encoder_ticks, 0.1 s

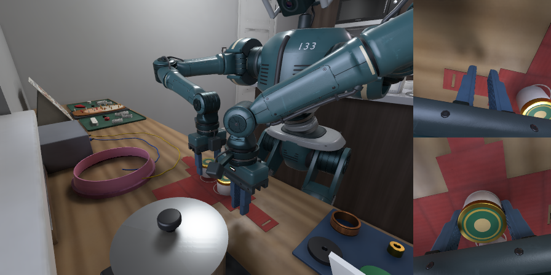R joints 87 31 -105 114 -99 76 2, 372 -84 814, 0 0 -100, -99 13 0, 56. L joints 107 23 -127 100 -78 59 -120, 444 106 823, -1 1 -100, -14 -99 -1, 18. Torso joints 339. Base. Camera 744 344 1147, -60 -70 -38, -75 66 -3
3041,2399,857,3345,923,2918,2072,56,3261,2310,600,3186,1159,2716,688,18,339,0,0,2048

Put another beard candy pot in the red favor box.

3039,2396,856,3343,922,2917,2072,52,3261,2310,600,3186,1159,2716,688,14,339,0,0,2048
